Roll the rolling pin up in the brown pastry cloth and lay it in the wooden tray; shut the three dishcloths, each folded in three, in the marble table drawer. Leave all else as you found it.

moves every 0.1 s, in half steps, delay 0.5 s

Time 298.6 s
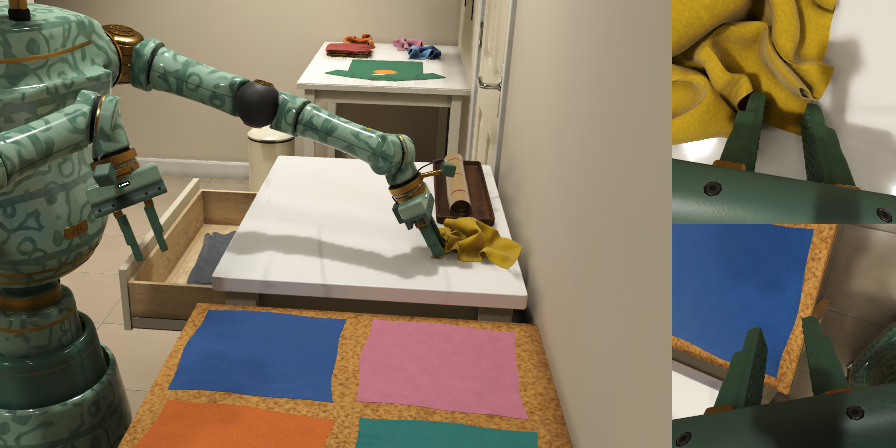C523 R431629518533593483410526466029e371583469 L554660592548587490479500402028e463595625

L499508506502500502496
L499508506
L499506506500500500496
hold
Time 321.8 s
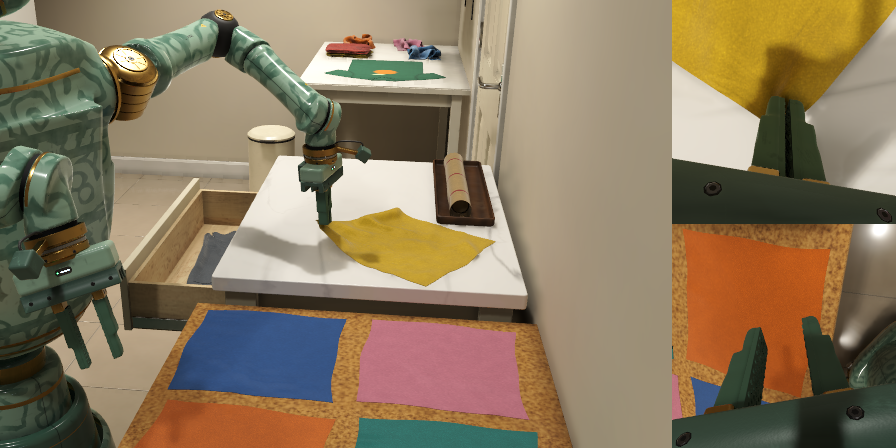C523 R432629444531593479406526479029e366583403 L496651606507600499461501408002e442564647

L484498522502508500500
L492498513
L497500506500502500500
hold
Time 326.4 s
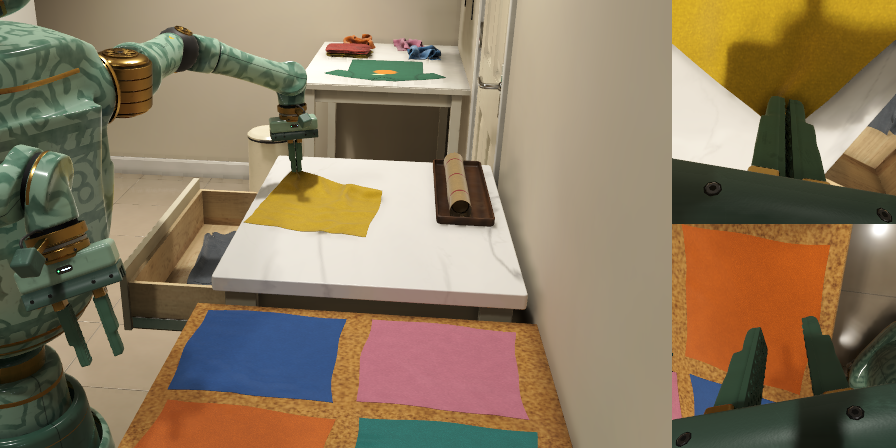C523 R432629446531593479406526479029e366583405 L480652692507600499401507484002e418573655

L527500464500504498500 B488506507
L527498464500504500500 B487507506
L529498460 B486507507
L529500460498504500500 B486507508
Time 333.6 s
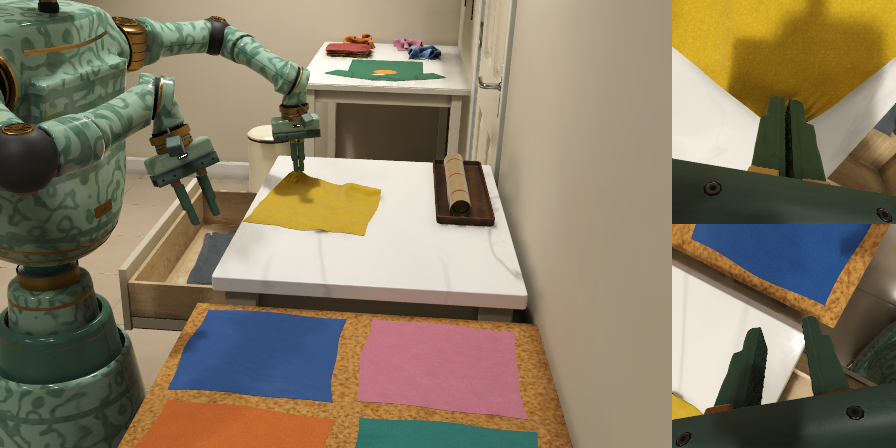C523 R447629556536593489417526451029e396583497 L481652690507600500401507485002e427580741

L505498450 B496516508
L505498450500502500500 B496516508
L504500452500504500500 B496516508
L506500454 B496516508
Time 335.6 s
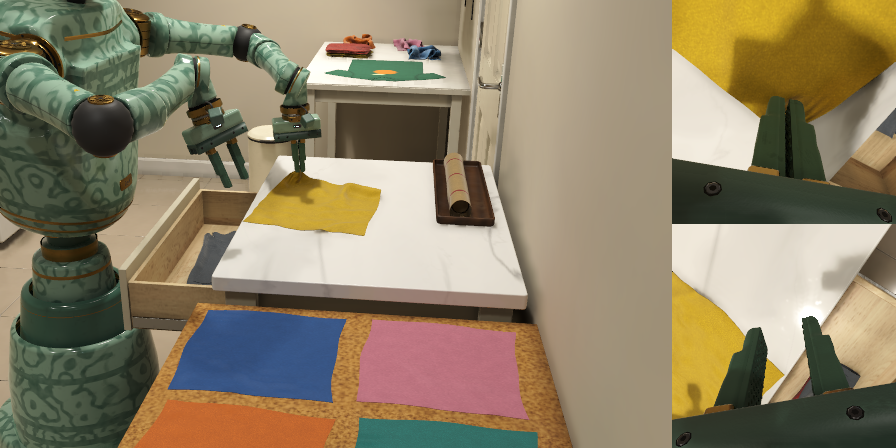C523 R454629604537593494423526442029e411583539 L481652690507600499401507485002e445586754

L501498470 B498510505
L503498472500502500500 B497509505
L503498474 B498509504
L502498476500502500500 B498509504
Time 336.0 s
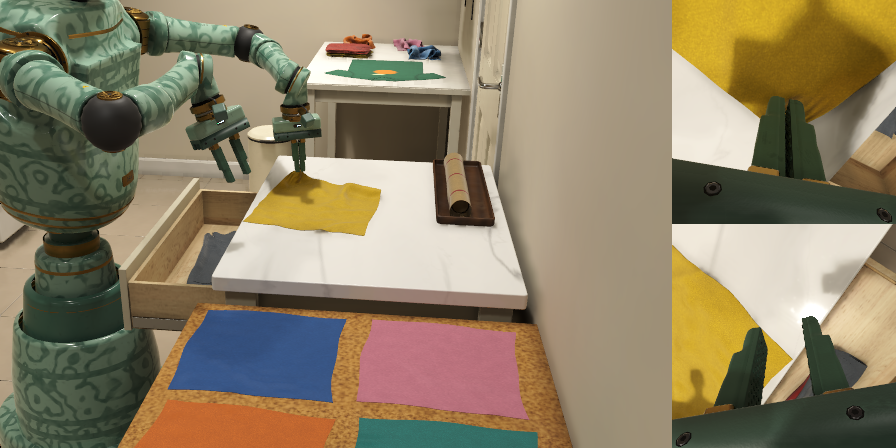C523 R455629611537593494424526440029e413583546 L481652689507600499401507485002e446586755

L502500476 B498508504
L502498478498502498500 B498507504
L502498478 B498507503
L501500480500502500500 B499506503
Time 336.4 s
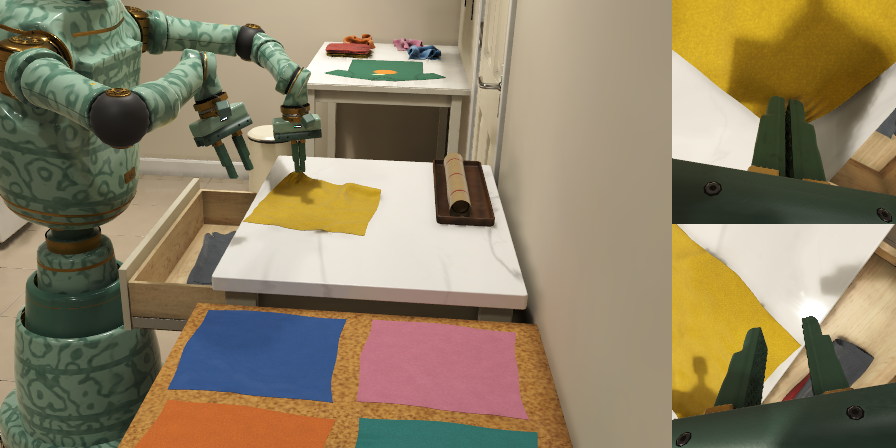C523 R455629617537593495425526439029e414583551 L481652690507600499401506485002e447586755

L501500484 B499505503
L500498486 B499505503
L500498486500502500500 B499505502
L500498490 B499504502
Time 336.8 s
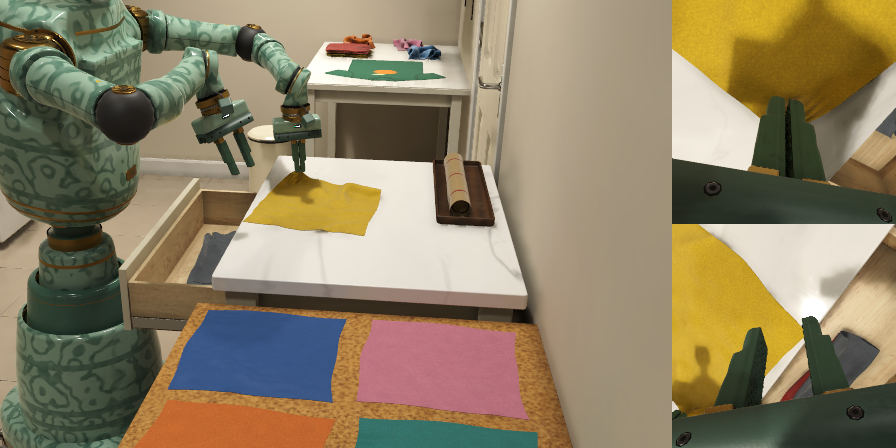C523 R456629622537593495426526438029e415583556 L481652690507600499401507485002e448586756

L499500492 B499503502
L500498490 B499503501
L499498492 B499502501
L501498496 B500502501
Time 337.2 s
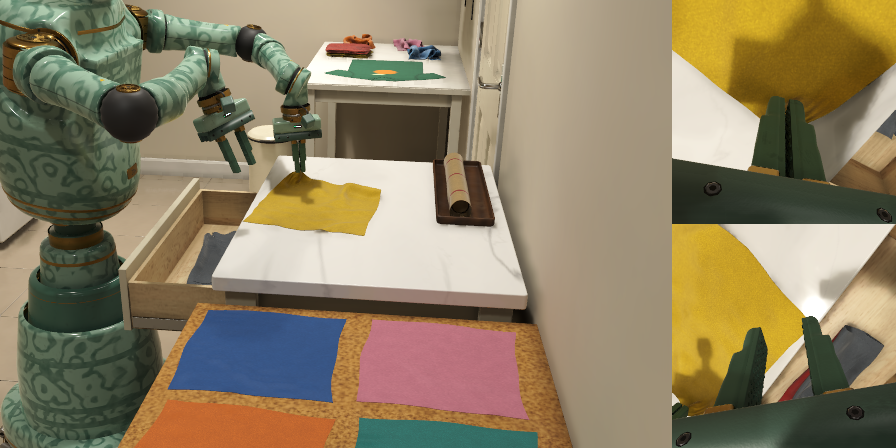C523 R456629626537593496427526437029e416583559 L481652689507600499401507485002e448586756

L500500498
hold
hold
hold
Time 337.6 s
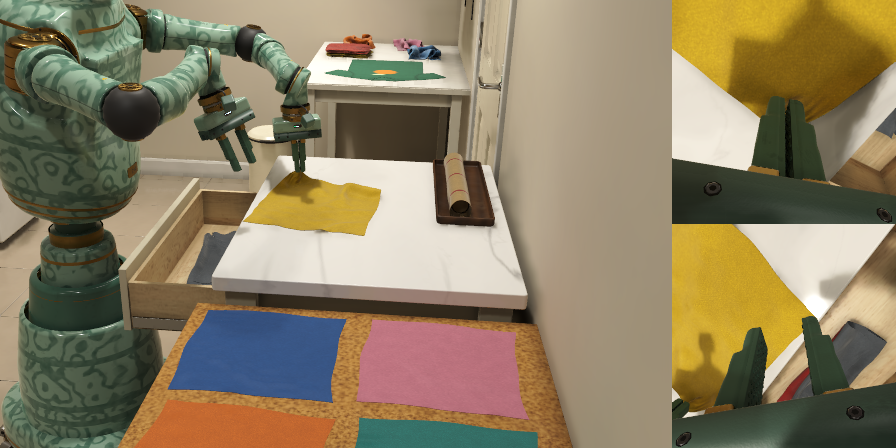C523 R456629628537593496427526437029e417583561 L481652689507600499401507485002e448586756

R500502502502506502500
R502504502503514505500
R501508504505522507500
R501512504509528508500
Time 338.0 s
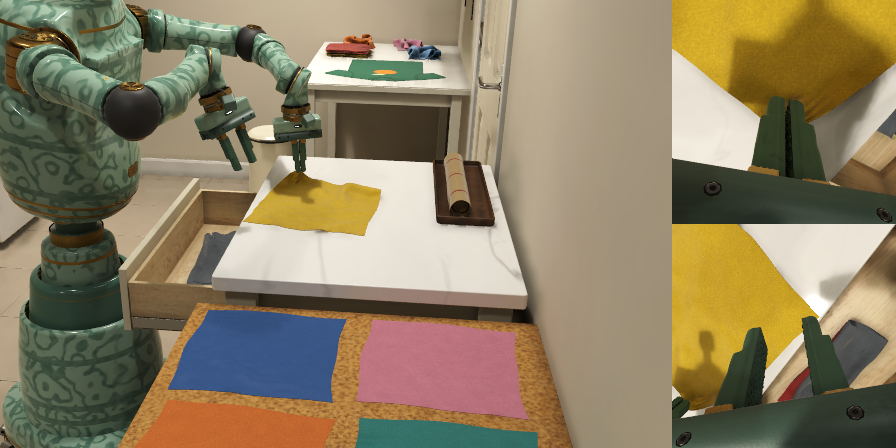C523 R456629629537593496427526437029e417583562 L481652690507600499401507485002e448586756

R503516505509530508500
R501518504508528510500
R503520507508528510500
R503522507508530510500
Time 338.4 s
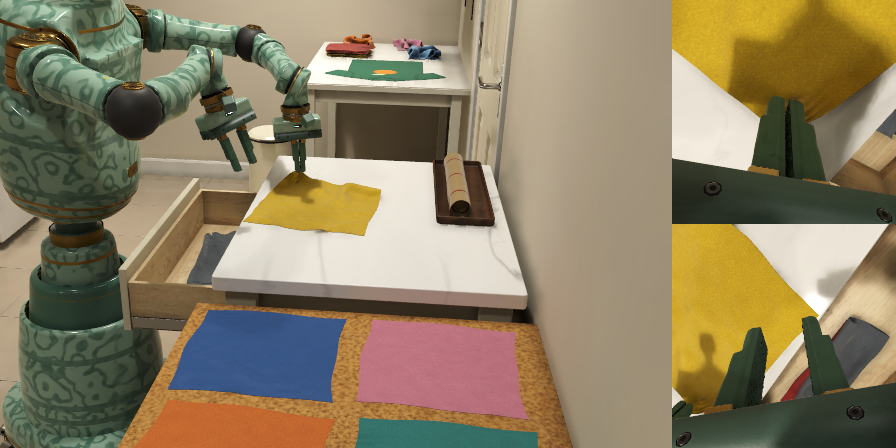C523 R456629629535593495423526441029e418583562 L481652690507600499401507485002e448586756

R503524507508530510500
R503526505507528507500
R503526505507528507500
R503526507508528510500
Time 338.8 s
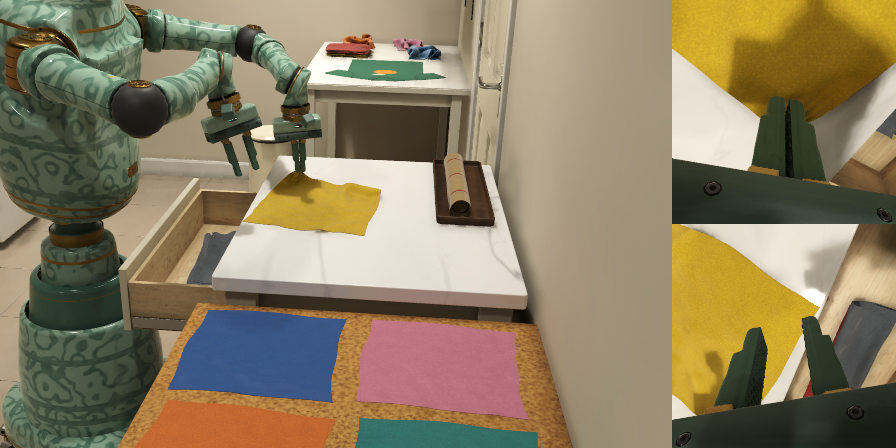C523 R457633630528596494411523461029e419583565 L481652690507600499401507485002e448586756

R503528507508528510500
R503530507506528509500
R503534507506530511500
R503538507504528511500
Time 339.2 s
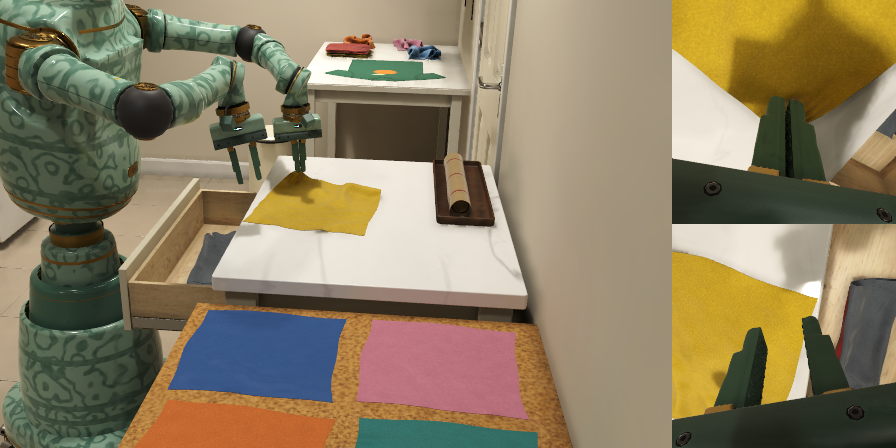C523 R458639631520598495403519483029e421584567 L481652690507600499401507485002e448586756

R503536505504526511500
R503534505505524509500
R501528504505518507500
R502520502503512505500
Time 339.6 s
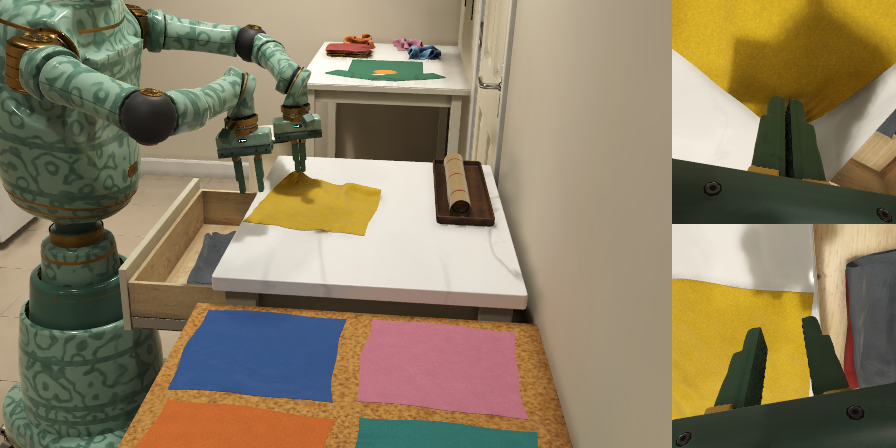C523 R459645633511599497401512506029e422587569 L481652689507600499401507485002e448586756

R500510502
hold
R500498500
hold
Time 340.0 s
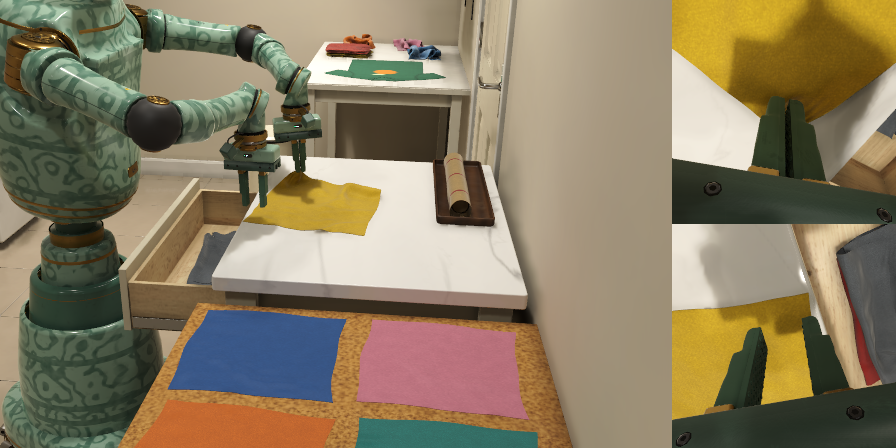C523 R460654634502600499404503527029e423591572 L481652690507600499401507485002e448586756

R500500500
R498506500
R496512499500498500500
R496514499500496500500
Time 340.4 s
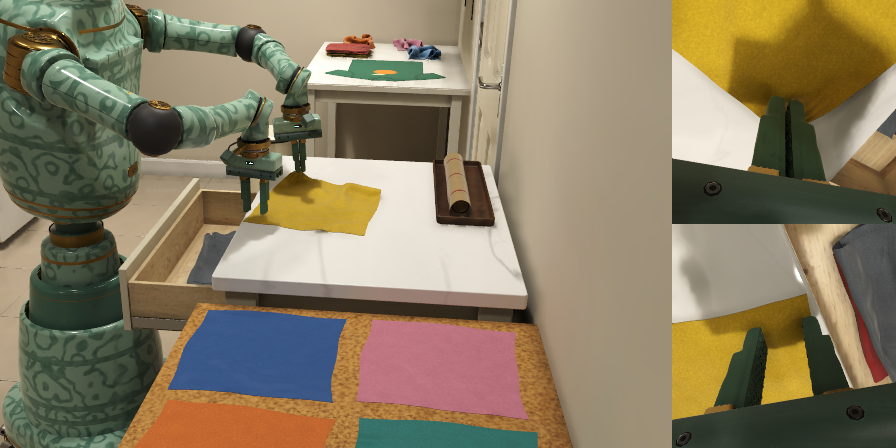C523 R460657634500600500405500532029e423593573 L481652690507600499401507485002e448586756

R496514499498496500500
R498508500
R498502500500498500500
hold
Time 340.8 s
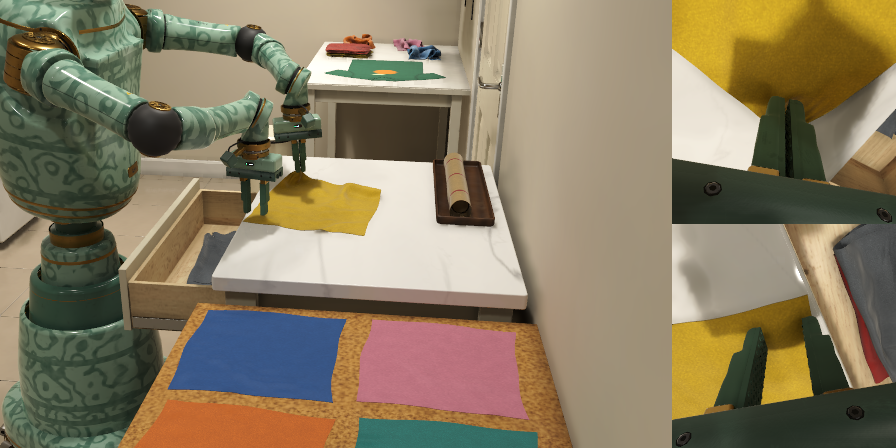C523 R460658634500600500405500532029e423594573 L481652690507600499401507485002e448586756

hold
hold
R500502500
R500504500
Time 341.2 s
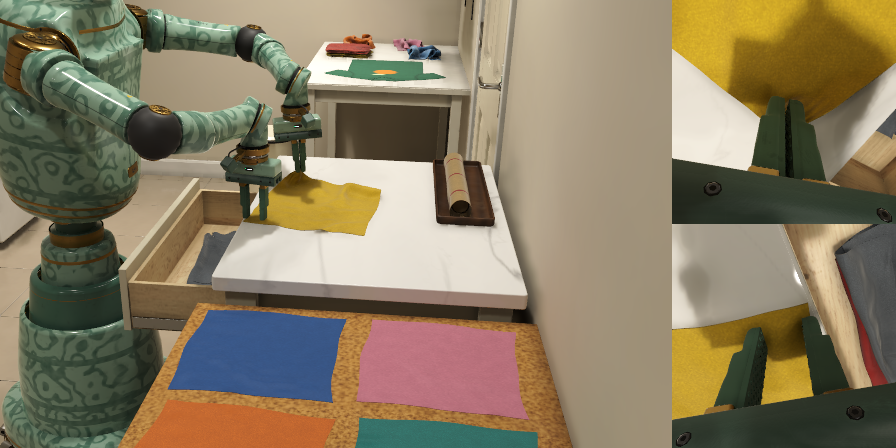C523 R460660634500600499405500530029e423595573 L481652690507600499401507485002e448586756

R498504500
R498504502
R498506502
R498506500
hold
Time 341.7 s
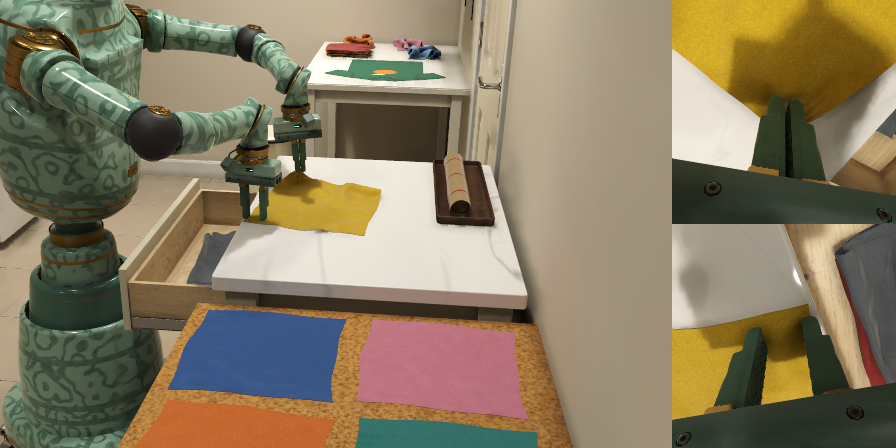C523 R460661634500600500404500529029e423595573 L481652690507600499401507485002e448586756

hold
R500506500500500500496
hold
R502506498500500500493
hold
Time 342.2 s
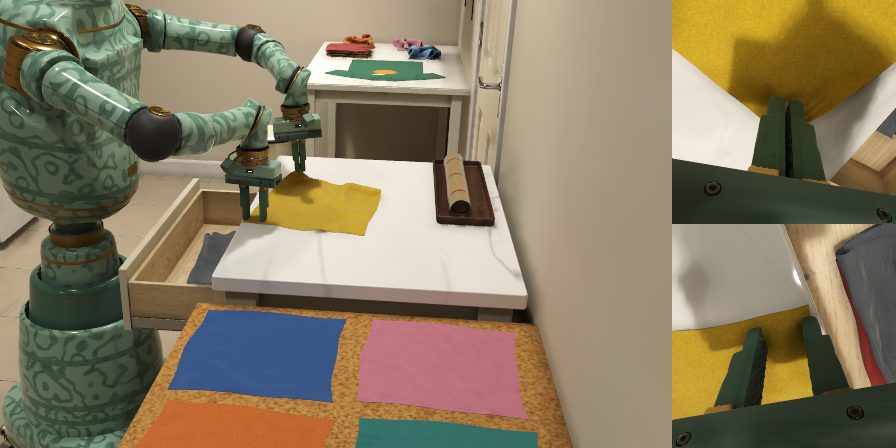C523 R459661634500600500404500529028e422596573 L481652690507600499401507485002e448586756

R502504498500500500496
R502504498
R504506499500500500495
R504506499
R502504498500500500497
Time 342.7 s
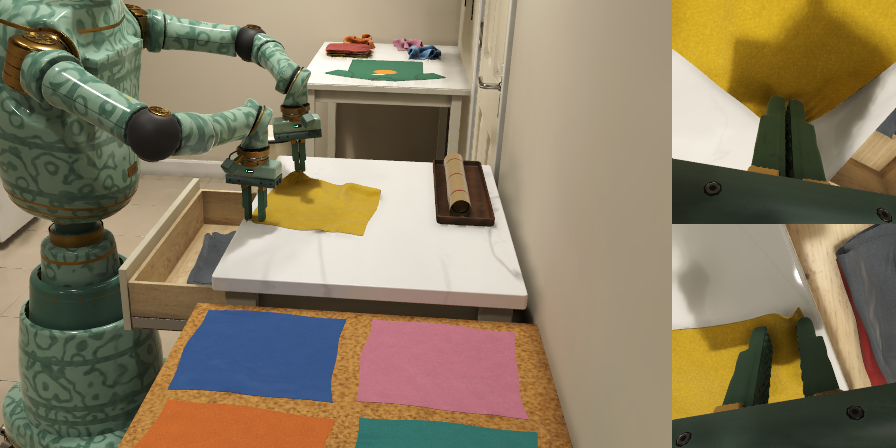C523 R460661634500600500404500529021e423596573 L481652690507600499401507485002e448586756

R502504498
R505506497500500500497
hold
R502504498
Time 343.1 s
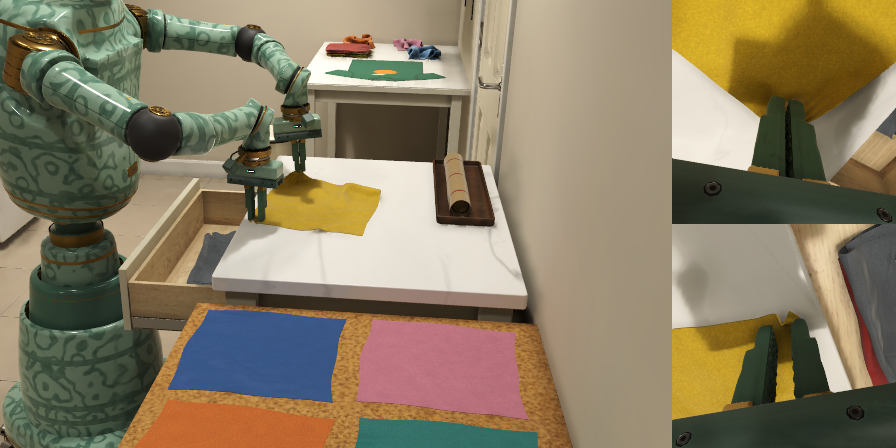C523 R461661634500600500404500529013e423596573 L481652690507600499401507485002e448586756

R502504498
R502506498
hold
hold
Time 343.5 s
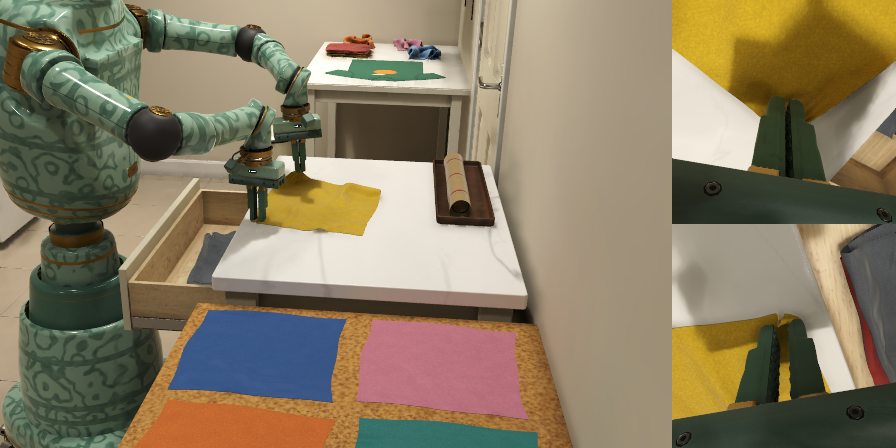C523 R461661633500600500404500529009e423596573 L481652690507600499401507485002e448586756

hold
R500504498
hold
hold
